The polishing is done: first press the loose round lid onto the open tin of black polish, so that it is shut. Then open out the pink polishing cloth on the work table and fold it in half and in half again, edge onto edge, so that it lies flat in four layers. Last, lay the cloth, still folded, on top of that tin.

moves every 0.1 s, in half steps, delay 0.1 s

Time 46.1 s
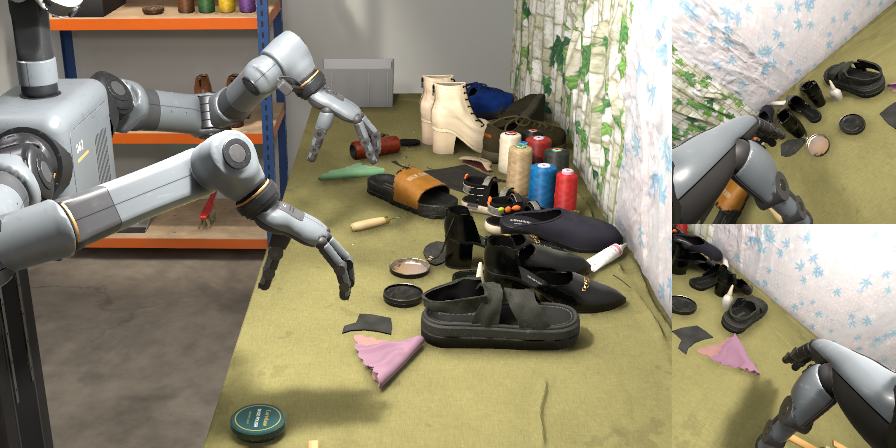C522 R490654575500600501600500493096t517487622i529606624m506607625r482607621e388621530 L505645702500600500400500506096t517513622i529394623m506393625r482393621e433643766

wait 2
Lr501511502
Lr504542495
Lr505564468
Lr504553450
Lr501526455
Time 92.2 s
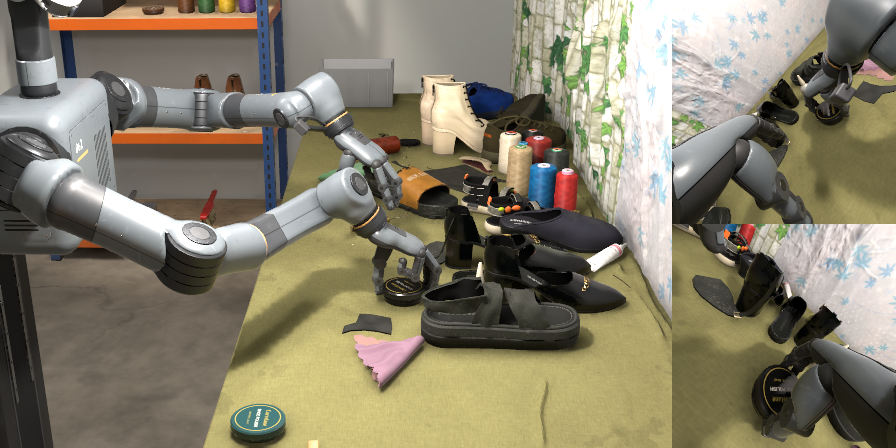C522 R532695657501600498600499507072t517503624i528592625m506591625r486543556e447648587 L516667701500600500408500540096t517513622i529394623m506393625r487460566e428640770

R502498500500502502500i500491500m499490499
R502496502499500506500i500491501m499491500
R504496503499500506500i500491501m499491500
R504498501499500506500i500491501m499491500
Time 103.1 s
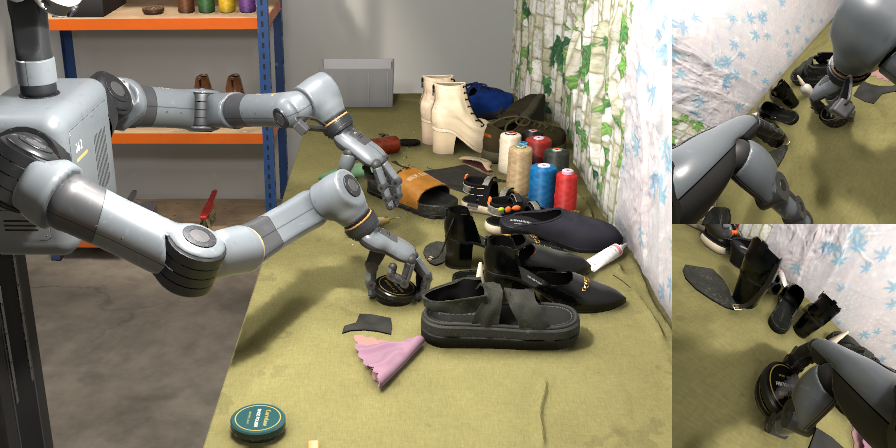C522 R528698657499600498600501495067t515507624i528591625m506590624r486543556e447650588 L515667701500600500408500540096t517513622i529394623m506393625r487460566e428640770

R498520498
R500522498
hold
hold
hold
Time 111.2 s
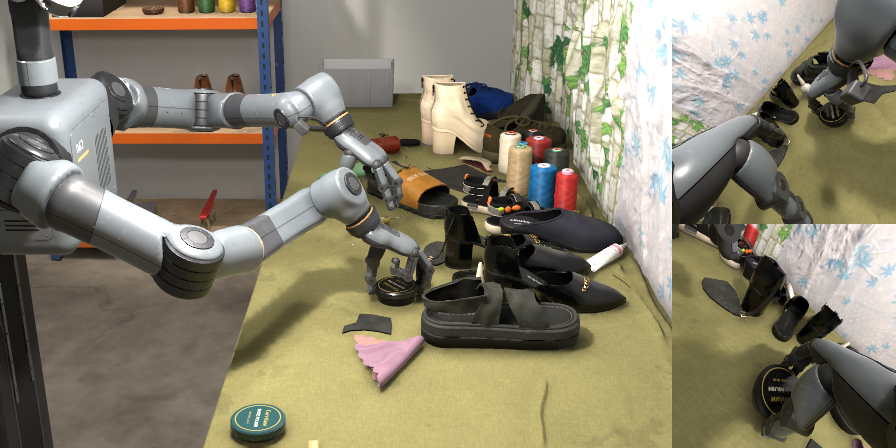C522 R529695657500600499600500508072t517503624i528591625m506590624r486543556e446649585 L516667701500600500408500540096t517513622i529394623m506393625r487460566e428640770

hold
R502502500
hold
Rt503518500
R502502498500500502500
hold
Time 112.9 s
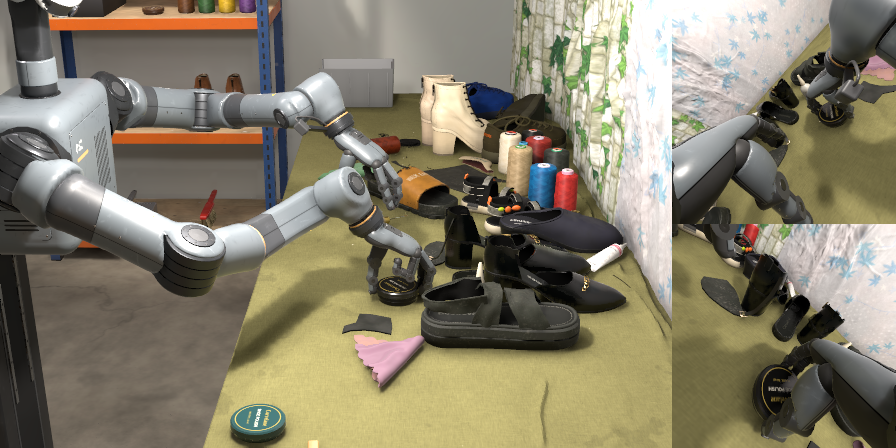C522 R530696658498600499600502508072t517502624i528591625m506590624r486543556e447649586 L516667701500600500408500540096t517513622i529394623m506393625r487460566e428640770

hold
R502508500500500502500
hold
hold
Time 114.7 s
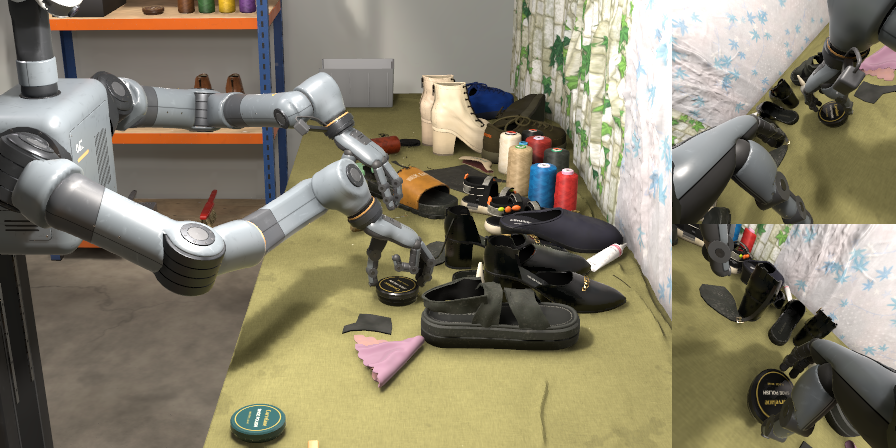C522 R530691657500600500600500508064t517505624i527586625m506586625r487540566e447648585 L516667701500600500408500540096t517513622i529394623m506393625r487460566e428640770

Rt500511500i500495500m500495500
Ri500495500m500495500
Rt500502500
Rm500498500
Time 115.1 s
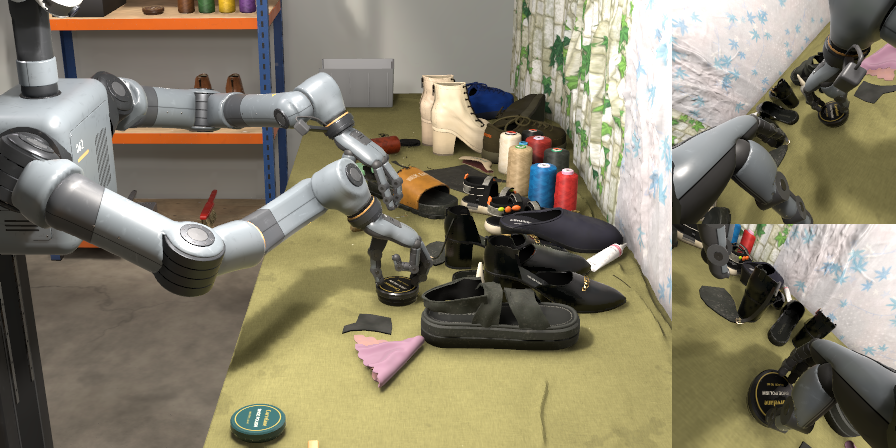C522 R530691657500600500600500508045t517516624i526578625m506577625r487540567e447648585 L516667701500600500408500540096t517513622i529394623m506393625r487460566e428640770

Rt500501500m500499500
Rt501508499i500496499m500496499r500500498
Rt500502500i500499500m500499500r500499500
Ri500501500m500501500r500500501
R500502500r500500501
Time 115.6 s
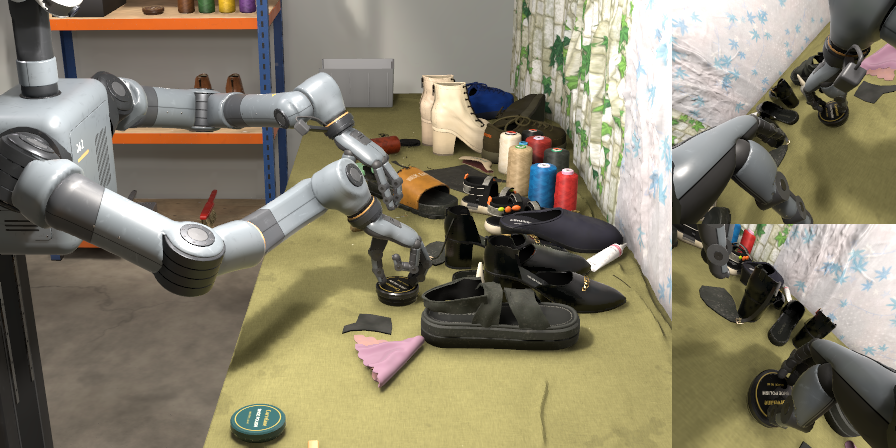C522 R530691657500600500600500508040t517519624i526575625m506575624r487540566e447648585 L516667701500600500408500540096t517513622i529394623m506393625r487460566e428640770

R500504500i500501500
hold
hold
R500506500
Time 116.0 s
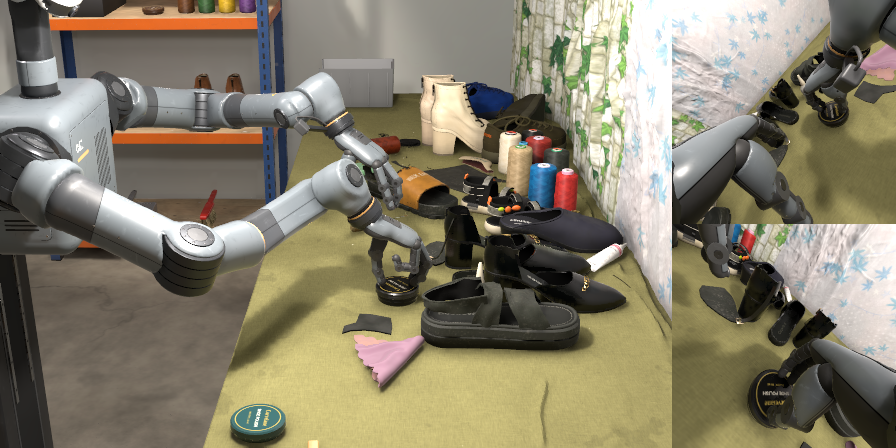C522 R530691657500600501600500508042t517517624i526576625m506576624r487540567e447648585 L516667701500600500408500540096t517513622i529394623m506393625r487460566e428640770

R500510500
R498516500
R498522500t500500499
R500528500
R500534498
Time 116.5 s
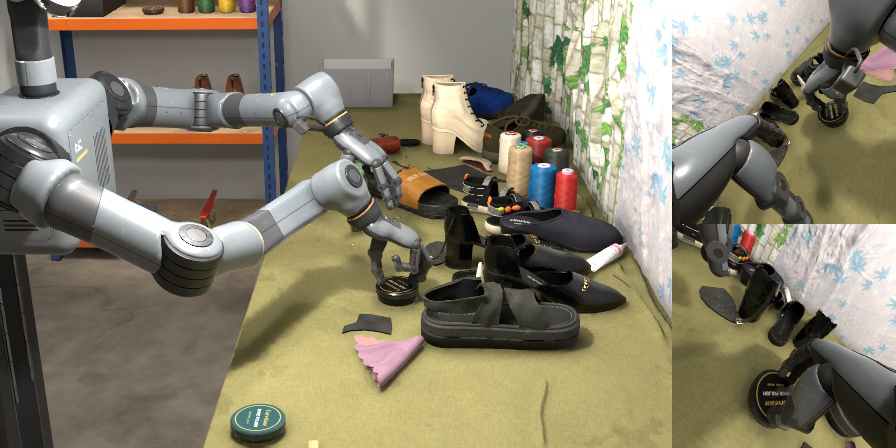C522 R530691658501600501600499508043t516517623i526576624m506576624r487540567e447648585 L515667701500600500408500540096t517513622i529394623m506393625r487460566e428640770

R498538498t501501500
R498540498498500502500t501501501
R500542498t501503501i500499500m500499500
Rt501507500i500497500m500497500r500500498
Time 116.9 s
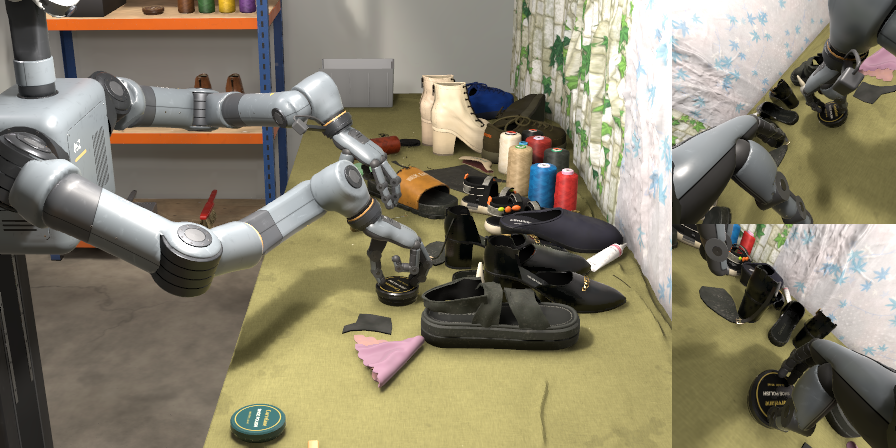C522 R530691658501600501600499508043t516516623i526575624m506576624r487540567e447648585 L515666701500600500408500540096t517513622i529394623m506393625r487460566e428640770

Rt501509500i500496500m500497500r500500497
hold
Rt501508500i500497500r500500497
R498544498t501506500i500498500r500500497
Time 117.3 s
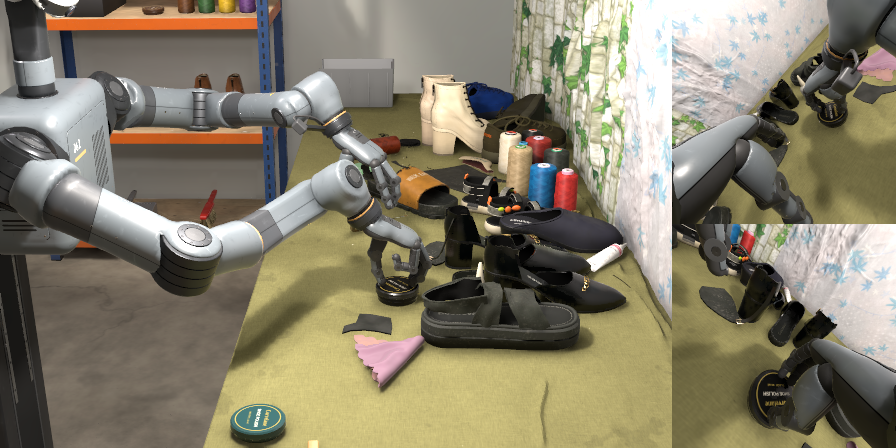C522 R530691658501600501600499508041t516517623i526576624m506573624r487540564e447648585 L515666701500600500408500540096t517513622i529394623m506393625r487460566e428640770

R500546498497500504500t501505500m500501500
R500548498497500506500t501503500i500499500r500501498
R500548498497500506500m500502500r500501500
R498548498497500506500t501502500
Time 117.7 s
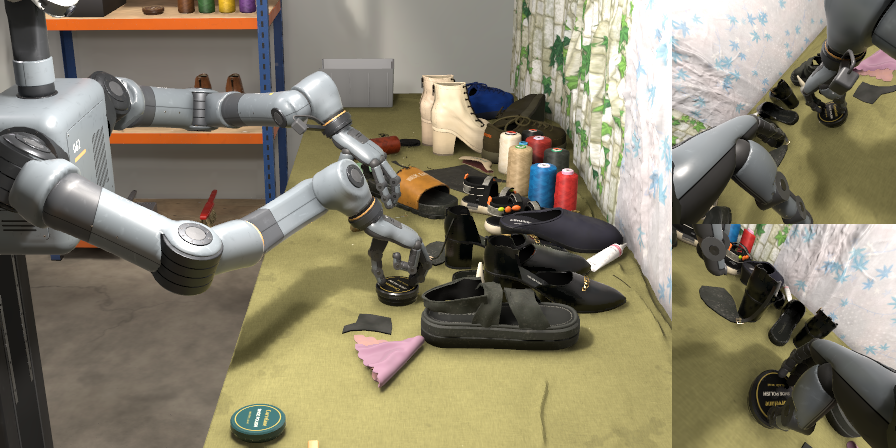C522 R530691658499600501600501507041t516517623i526575624m506573624r487541561e447648586 L515666701500600500408500540096t517513622i529394623m506393625r487460566e428640770

R498548498r500500502
R498550498t501504501
Rt501505500
hold
Ri500499501m500500501r500500499
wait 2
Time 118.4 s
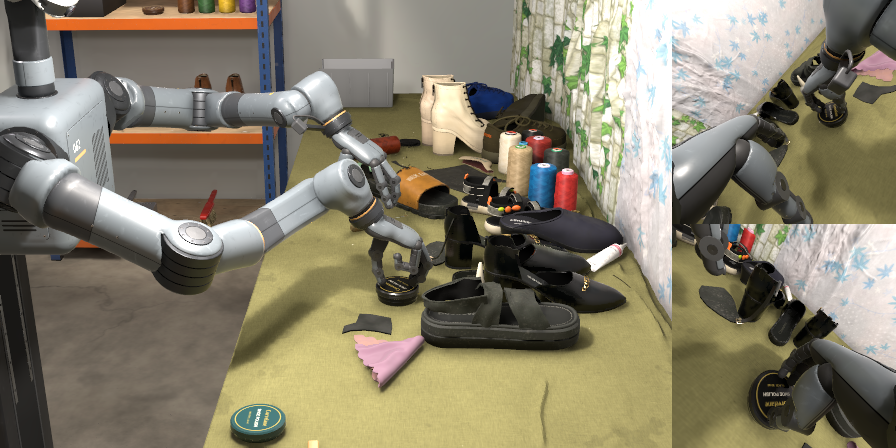C522 R530691658499600501600501507042t516516623i526575624m506573624r487541562e447648586 L515666701500600500408500540096t517513622i529394623m506393625r487460566e428640770

R496542497
R496532497497498506500t501504500m500502500
R496518497497496504500t501503500r500500501
R494504497496496501500t501502500i500500501
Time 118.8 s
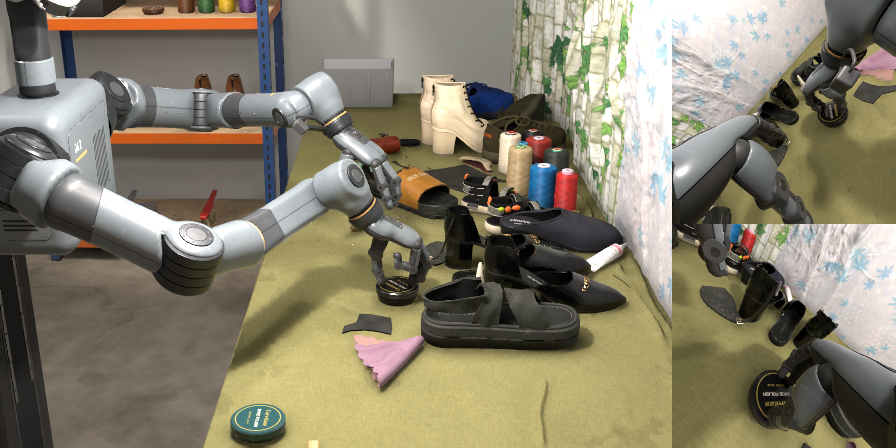C522 R530691658499600501600501509041t516518623i526576625m506575624r487541562e447648585 L515667701500600500408500540096t517513622i529394623m506393625r487460566e428641770

R496496499496496501500t500495501i500505501m500506501r500500502
R496492499498496500500t500484501i501514500m500516501r500499503
R498492500500494500500t500478500i502521499m500522500r500499504
R500496500500492500500t500482499
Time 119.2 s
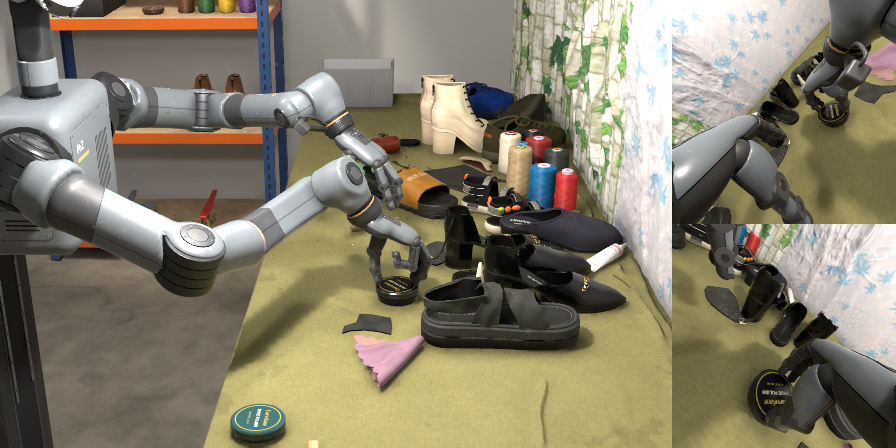C522 R529690657499600499599501512067t516506624i527589625m506589625r487540565e447648584 L516667701500600500408500540096t517513622i529394623m506393625r487460566e429640770

R500498500500492500500m500510499
R500500500500492500500i500503500
R500500500500492500500
R500500498500492500500
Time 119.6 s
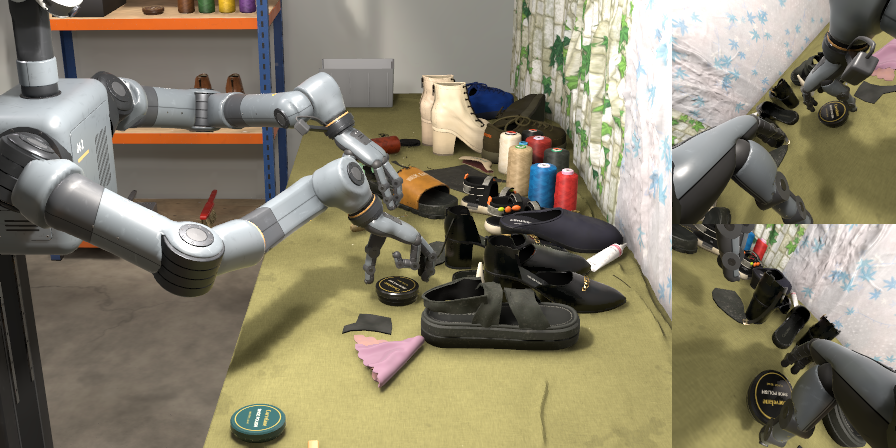C522 R529690658500600499598501518086t516496623i528598625m506598624r487540567e447647583 L516667701500600500408500540096t517513622i529394623m506393625r487460566e429640770

R500500498500492500500
R500502500500492500500
R500502502500492500500
R498502500500492500500
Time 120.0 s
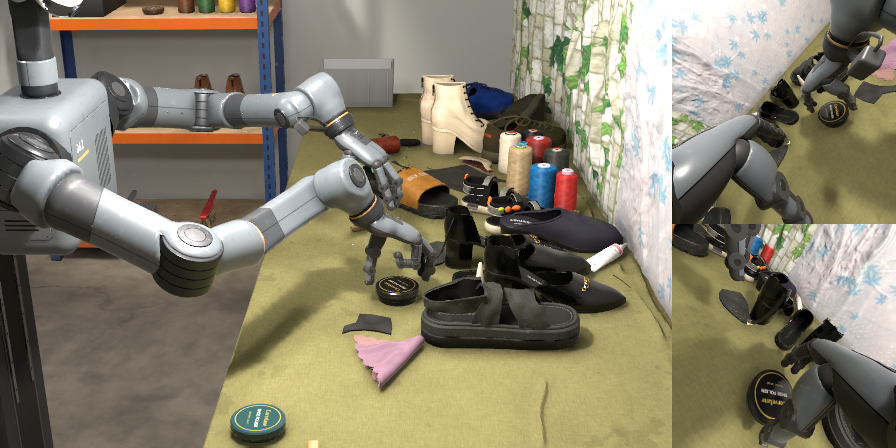C522 R529690657500600499597501524086t516496623i528598625m506599624r487540567e446647582 L516667701500600500408500540096t517513622i529394623m506393625r487460566e429640770

R498502500500492500500
R500506500500492500500
R500514500500494500500
R500520500500496502500
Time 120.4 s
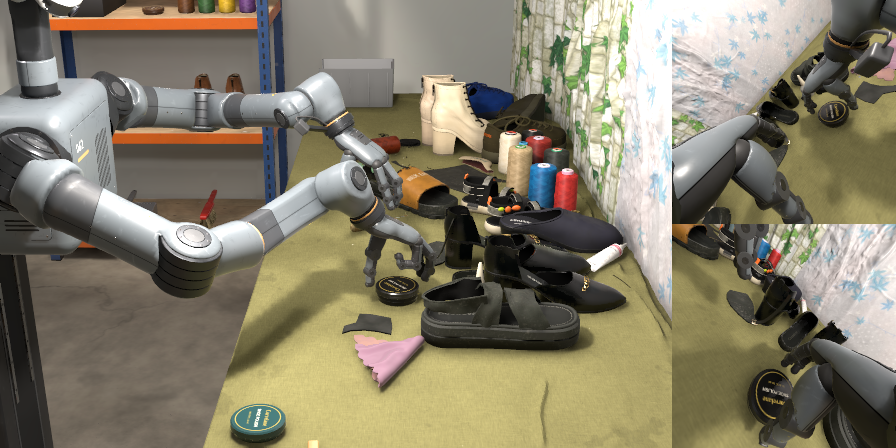C522 R529691657500600499595501530086t516496623i528598625m506599624r487540567e446647582 L516667701500600500408500540096t517513622i529394623m506393625r487460566e429640770

R500520500500496500500
R500518500t501505500i500497500m500496500
R500512500t501510500i499492500m500491500
R500504500t500507501i499489500m500488501
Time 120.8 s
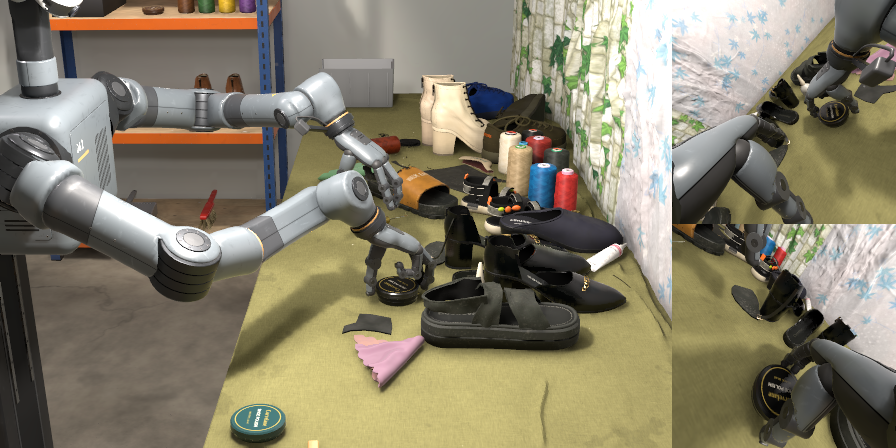C522 R529695657500600499595501531075t517501623i528593625m506593624r487540567e446649582 L516667701500600500408500540096t517513622i529394623m506393625r487460566e428640770

Rt500507501i500496500m500495501
Ri500500501m500499500
Rt501516500i500498500m500498499r500500498
Rt501521499i500493500m500493499r500500497
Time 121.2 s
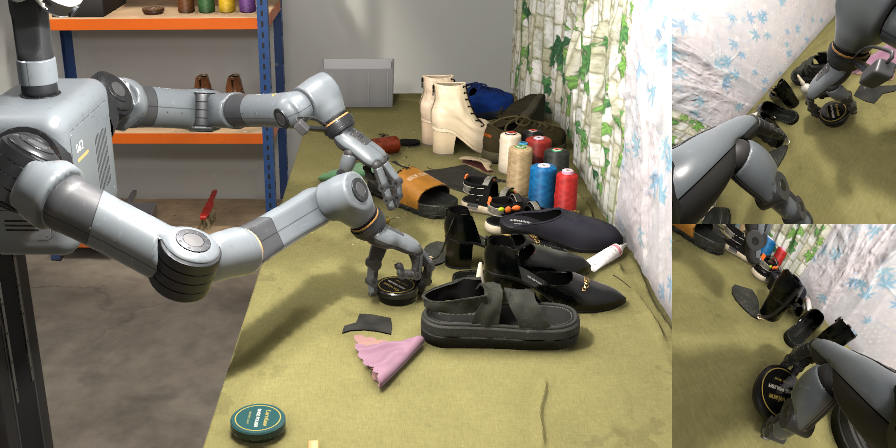C522 R529695657500600499595501531074t517502624i528593625m506593625r487540566e446649582 L516667701500600500408500540096t517513622i529394623m506393625r487460566e428640770

Rt501521499i499490500m500490499
Ri499489501m500488499r500500497
Rr500500497
R500498500i499489501
R498496500500506500500r500500497
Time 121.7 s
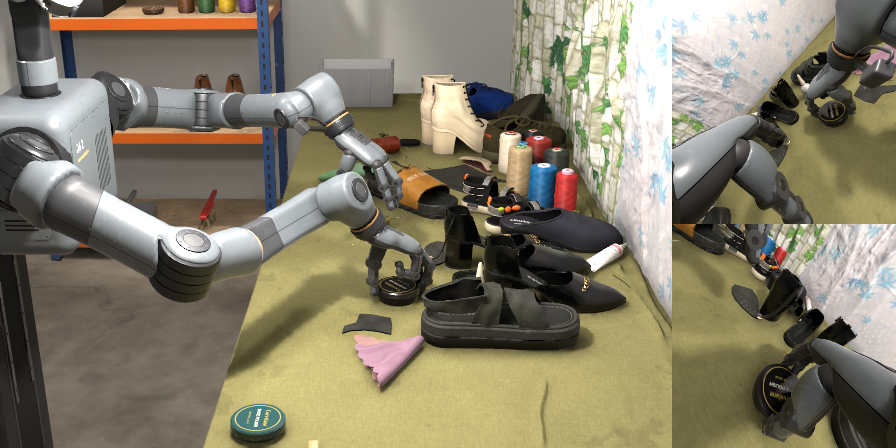C522 R529695657500600499595501531072t517504624i528593625m506593624r487540562e446649582 L516667701500600500408500540096t517513622i529394623m506393625r487460566e428640770

R498496500503512496500
R498498502503520494500
R496500499501526494500m500489500r500501497e499506506
R496500499501524494500
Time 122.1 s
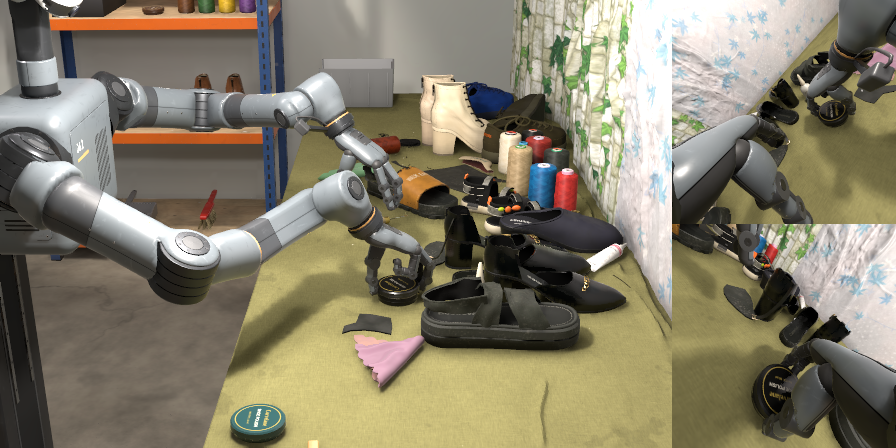C522 R529695657502600500598498520072t517504623i528593625m506592624r487540560e445650583 L516667701500600500408500540096t517513622i529394623m506393625r487460566e428640770

R498500500501520496500
R498502500500512498500
R500502500r500501499
R500502500
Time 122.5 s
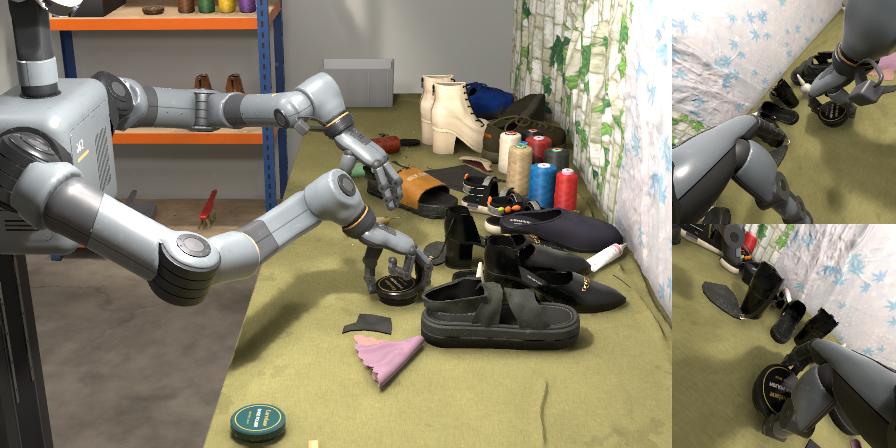C522 R529695657505600500600495508072t517504623i528593625m506592625r487541557e445651584 L516667701500600500408500540096t517513622i529394623m506393625r487460566e428640770

R502502500
hold
R502500500
R504500501
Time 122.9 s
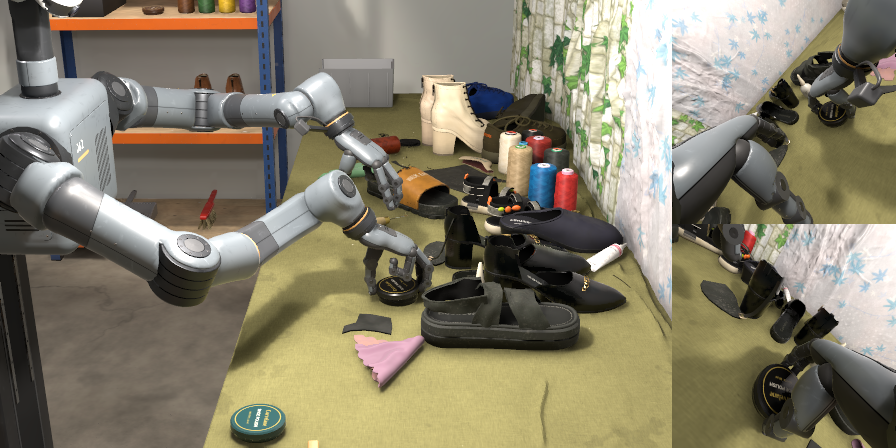C522 R529695657505600500600495508072t517504623i528593625m506592625r487542556e445651584 L516667701500600500408500540096t517513622i529394623m506393625r487460566e428640770

R504500501
R502502500500500502500
R502502500
R502502500500500502500
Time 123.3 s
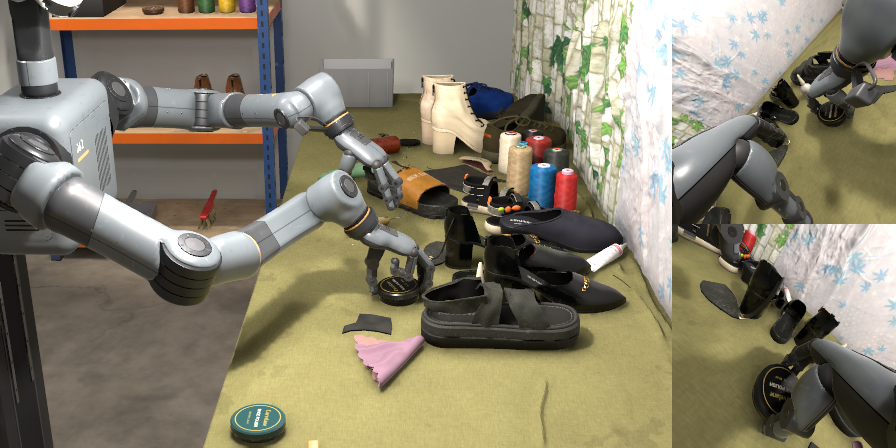C522 R530695657504600500600496508072t517504623i528593625m506592625r487542556e445651585 L516667701500600500408500540096t517513622i529394623m506393625r487460566e428640770

R502504498499500504500
R502506498
R502506500499500504500
R502506498
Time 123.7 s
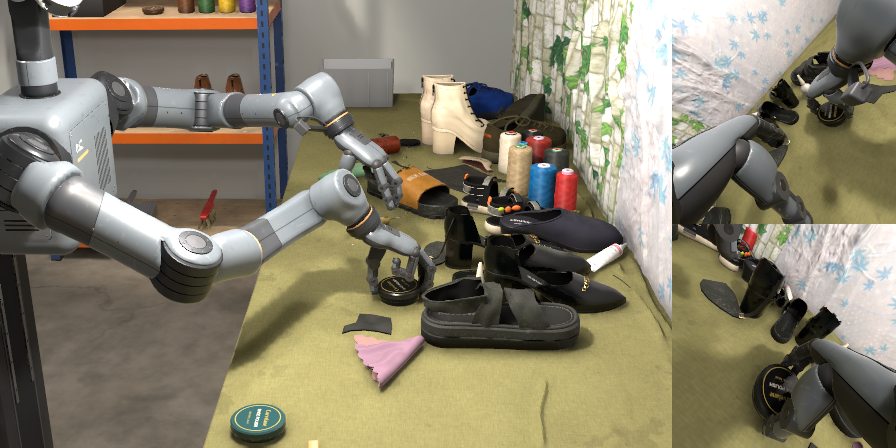C522 R530695658503600500600498508072t517504623i528592625m506592625r487542556e446651586 L516667701500600500408500540096t517513622i529394623m506393625r487460566e428640770

R502508498499500504500
R502508498499500504500
R502508500
Rt502521499m500490499r500501500
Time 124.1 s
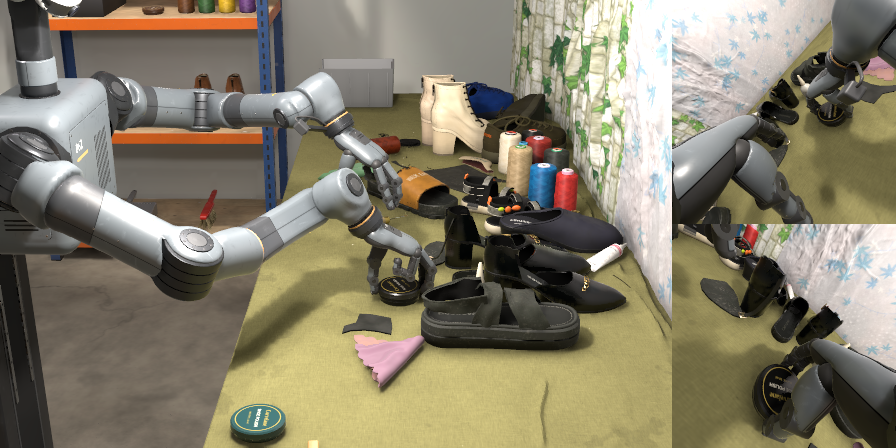C522 R530696658500600499600500508072t517503623i528592625m506592625r487542556e446650586 L516667701500600500408500540096t517513622i529394623m506393625r487460566e428640770

hold
R500510498500500502500
hold
R500508498
R500506498
R500504500
R500500500
R498496500500498500500
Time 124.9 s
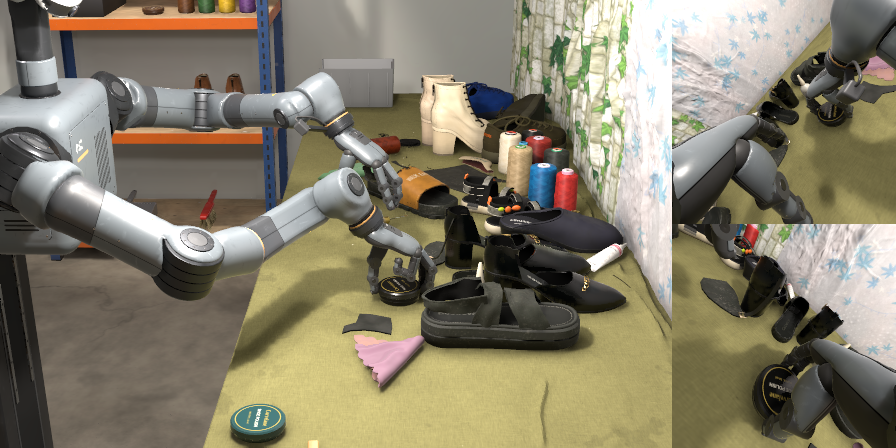C522 R530695657500600499600500508072t517503623i528592625m506591624r486543556e446650586 L516667701500600500408500540096t517513622i529394623m506393625r487460566e428640770

R496494499500494498500
R496496499501490494500
R496498497501488494500
R496500499501490496500
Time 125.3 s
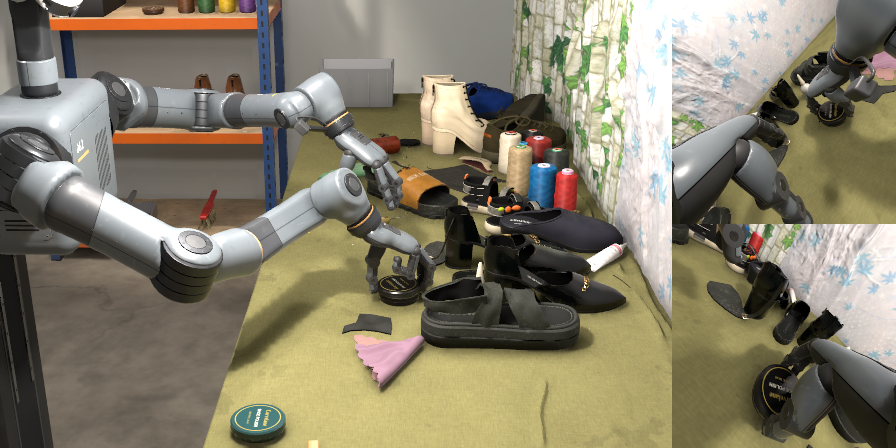C522 R529695657503600500599497515072t517503623i528592625m506592624r486543556e445650584 L516667701500600500408500540096t517513622i529394623m506393625r487460566e429640770

R498502500501494496500
R500502500
R502502500
hold
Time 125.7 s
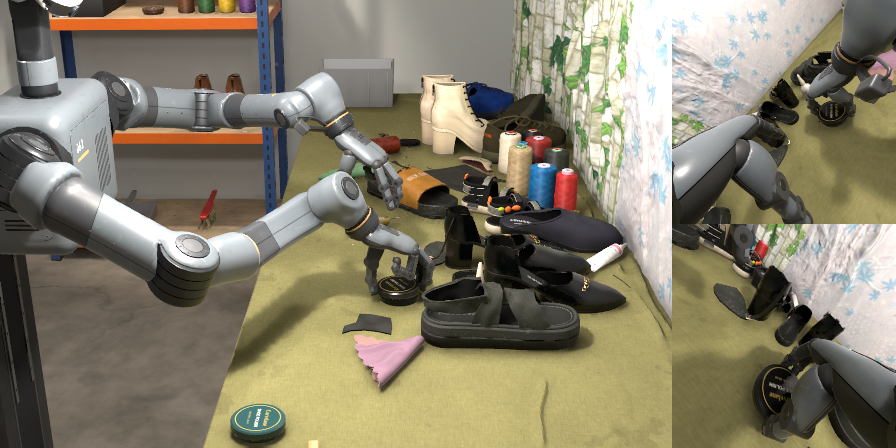C522 R529695657505600500598495518072t517503623i528592625m506592624r486543556e445651583 L516667701500600500408500540096t517513622i529394623m506393625r487460566e428640770

R502500500
R502500500500500502500
R504500501
hold
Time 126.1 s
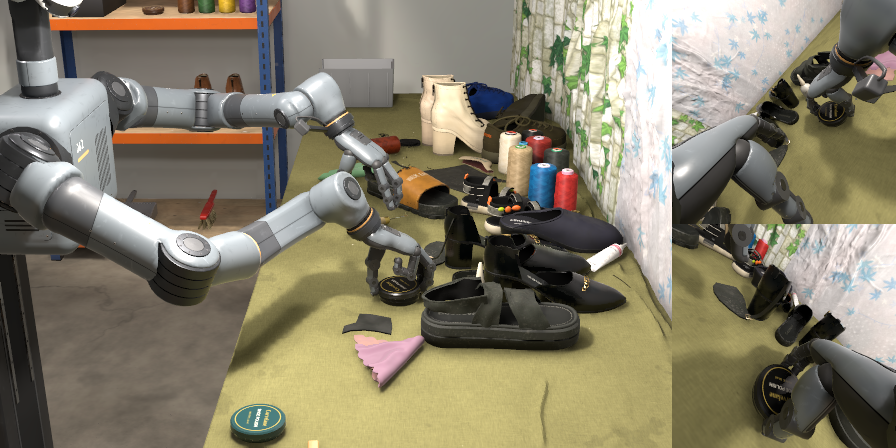C522 R530695657504600500598496518072t517503623i528592625m506592624r486543556e445651583 L516667701500600500408500540096t517513622i529394623m506393625r487460566e428640770

R502502500
R502502500500500502500
R502502500
R502502500500500502500
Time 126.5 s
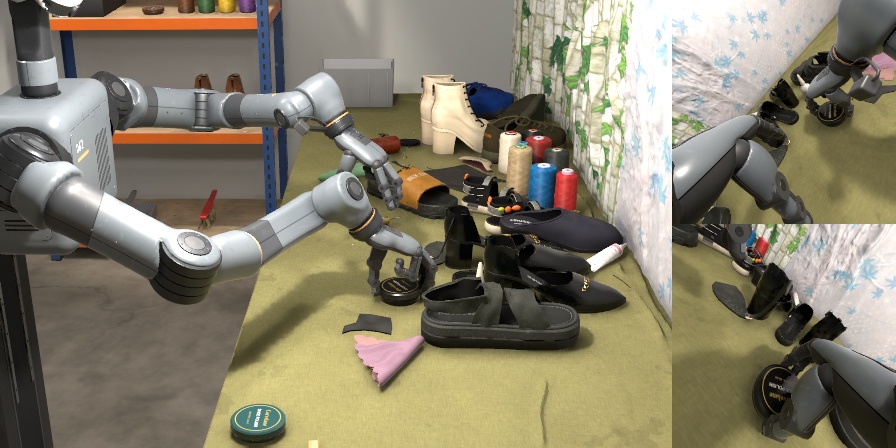C522 R531696657503600500598497518072t517503623i528592625m506592624r486543556e445650584 L516667701500600500408500540096t517513622i529394623m506393625r487460566e428640770

hold
R500502500499500504500
R502502500
R502502500500500502500
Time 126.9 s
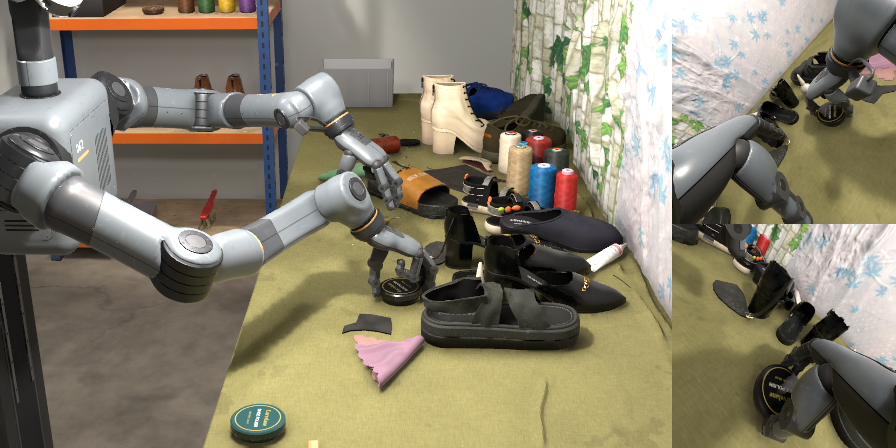C522 R531696658501600499598499518072t517503623i528592625m506592624r486543556e446650585 L516667701500600500408500540096t517513622i529394623m506393625r487460566e428640770

R500502500500500502500
R500502498
R500500498500500502500
hold
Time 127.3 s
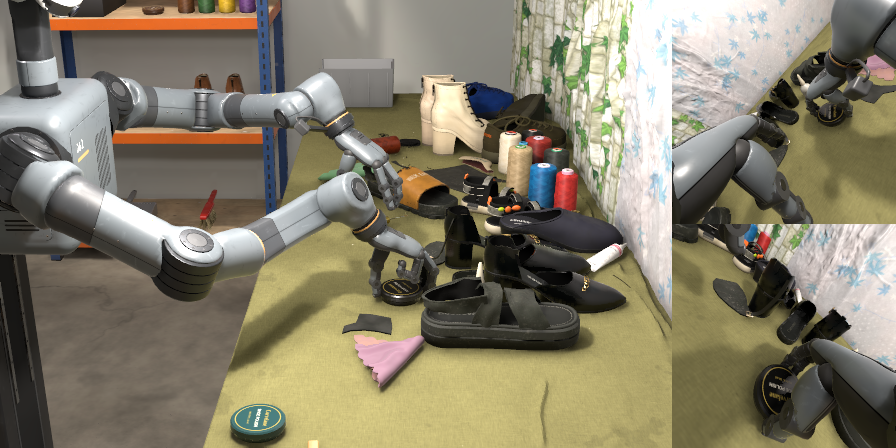C522 R531697657499600499598501518072t517503623i528592625m506592624r486543556e446650585 L516667701500600500408500540096t517513622i529394623m506393625r487460566e428640770

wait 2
Rt501511501i500495501m500495500
Rt499500500i500499500m500499500
Rt500499500i500501500m500501500
Rt500499500i500502500m500502500
R500500500t500499500i500502500m500502500
Rt500498500i500503500m500503500
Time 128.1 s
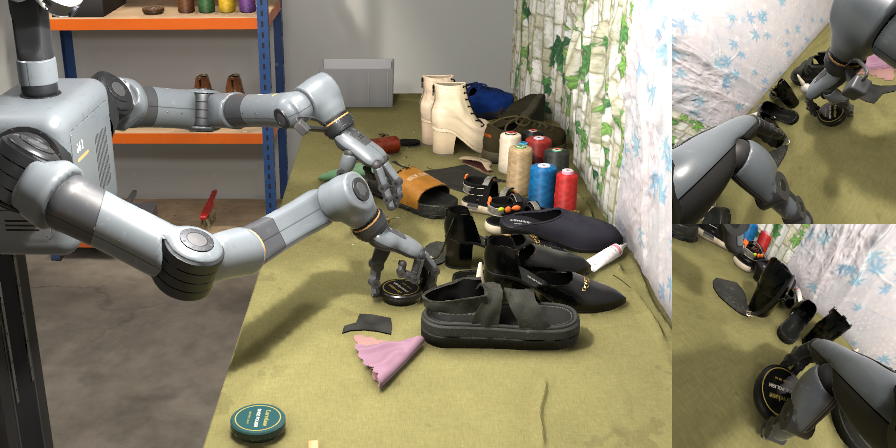C522 R531697657499600499598501518077t517501623i528595625m506594624r486543556e446650585 L516667701500600500408500540096t517513622i529394623m506393625r487460566e428640770

Rt500492500i501506500m500506500r500499504
Rt500494500i500504500m500505500r500499505
Ri500501500m500502500r500499505
Rr500499505
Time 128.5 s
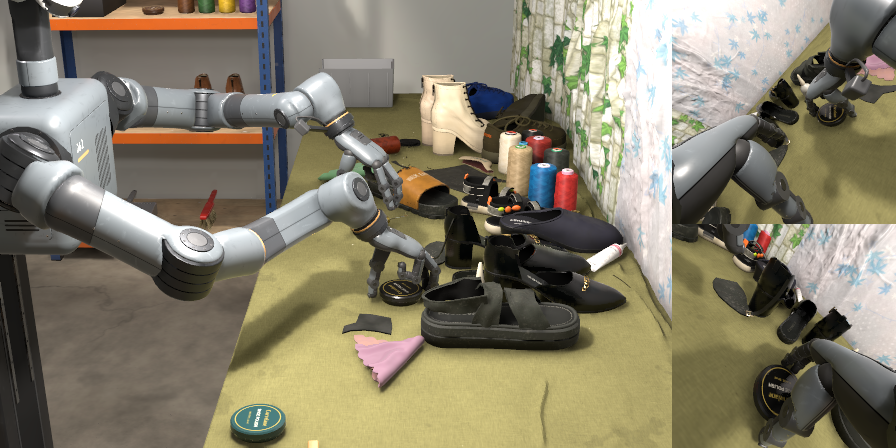C522 R531697657499600499598501518088t517494623i528599625m506599624r487542561e446650585 L516667701500600500408500540096t517513622i529394623m506393625r487460566e428640770

R500498500t500501500r500499505
R500496500r500499504
R500490500r500499503
R500480500
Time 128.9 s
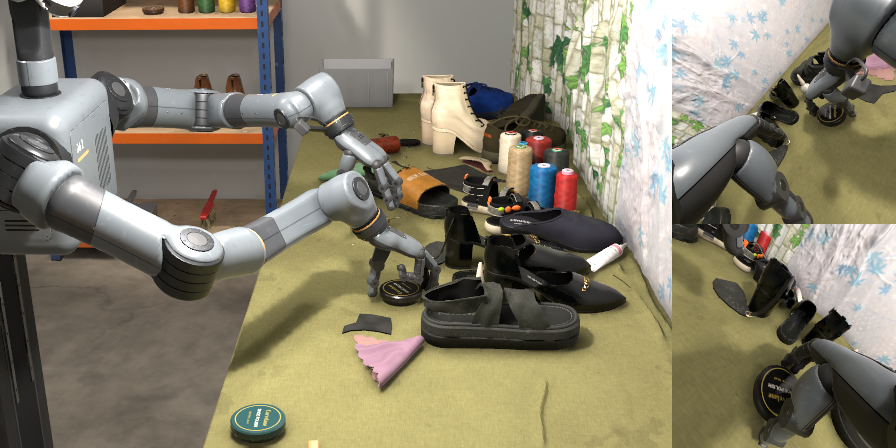C522 R531696657499600499598501518087t517495623i528598625m506598624r487541566e446650585 L516667701500600500408500540096t517513622i529394623m506393625r487460566e428640770

R500476500t500507500i500495500m500494500
R500482500t500512500i499490500m500489500
R498490500t500513500i499489500m500488500
Rt500513500i499490500m500488500
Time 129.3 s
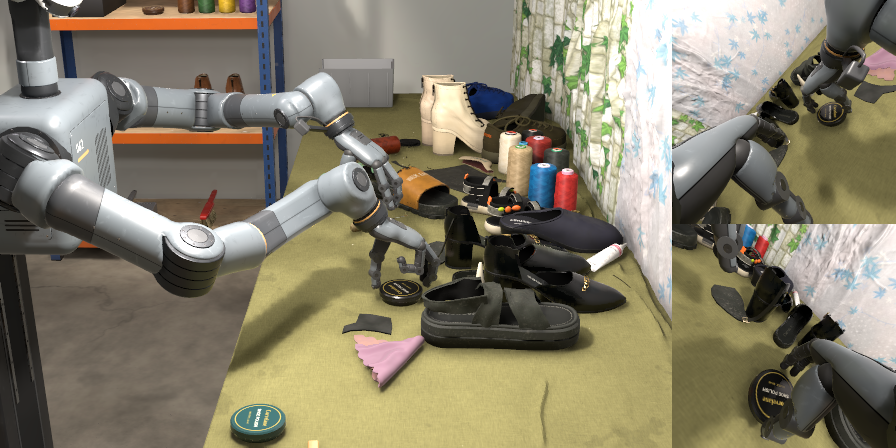C522 R531692657499600499598501518068t517505623i527589625m506589624r487540567e447648585 L516667701500600500408500540096t517513622i529394623m506393625r487460566e428640770

Rt500512500i499489500m500488500
R500500500t500505500i499489500m500494500
Rt500503500i500496500m500495500
Rt500502500i500496500m500497500
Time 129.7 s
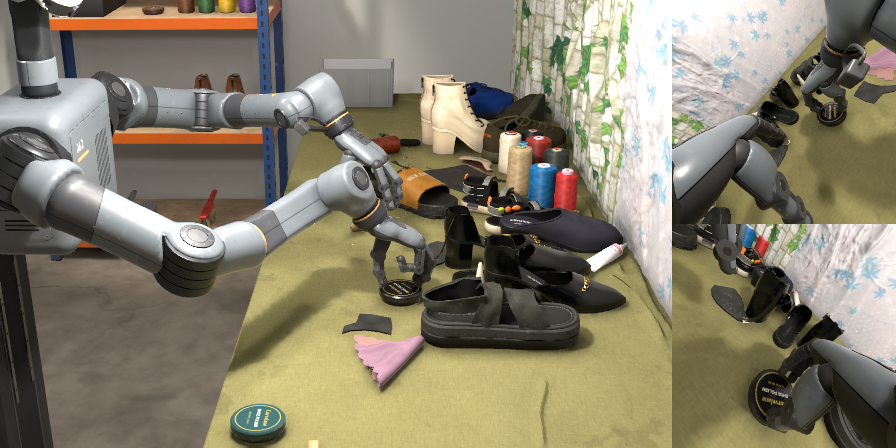C522 R531692657499600499598501518047t517515623i526578625m506579625r487540567e447648585 L516667701500600500408500540096t517513622i529394623m506393625r487460566e428640770

Rt500502500m500498500
Rt500508499i500494499m500496499r500500498
Rt500501500i500499500m500499500r500501500
R500502500r500500501
